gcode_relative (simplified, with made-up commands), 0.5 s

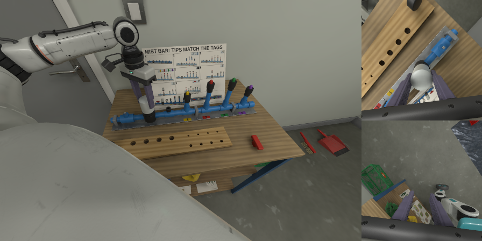R 320 -384 193, 1 0 -100, -100 7 -1, 45. L 394 394 118, 0 0 -100, -3 100 0, 54. Base. Head 33 49. Camera 135 42 468, 55 36 -75, 55 -84 0

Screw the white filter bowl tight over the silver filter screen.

T2 G91 G1 X0.0 Y0.0 Z0.8 A0.0 B0.0 C-17.4 S70.0
